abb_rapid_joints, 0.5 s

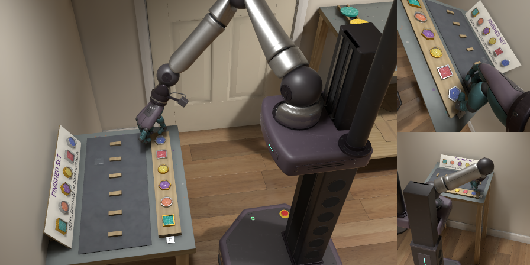R joints 69 64 48 102 -31 20 -51, 490 -167 879, -8 -4 -100, 82 56 -9, 20, tips 16 22 107, 17 71 107, 7 44 74, -10 40 65, -22 40 58. Torso joints 767. Base. Camera 486 878 1917, -10 -71 -70, -99 15 -1
MoveAbsJ [69.2,64.3,48.0,102.2,-31.3,20.5,-50.6], vmax, fine, tool0;
g_MoveTo 20.4;
Set_thumb [16.4,21.9,106.5];
Set_index [17.0,70.9,107.3];
Set_middle [6.6,43.7,73.6];
Set_ring [-9.9,39.9,64.7];
Set_little [-21.8,39.9,58.2];
Set_torso [766.8];
Set_base [0.0,0.0,0.0];

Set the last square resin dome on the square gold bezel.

MoveAbsJ [60.2,77.7,58.0,79.2,-32.5,44.4,-70.3], vmax, fine, tool0;
g_MoveTo 20.5;
Set_thumb [16.3,21.8,106.5];
Set_index [16.2,71.7,107.3];
Set_middle [6.6,43.7,73.9];
Set_ring [-9.9,39.9,66.2];
Set_little [-20.8,38.9,59.2];
Set_base [-0.1,0.1,0.0];
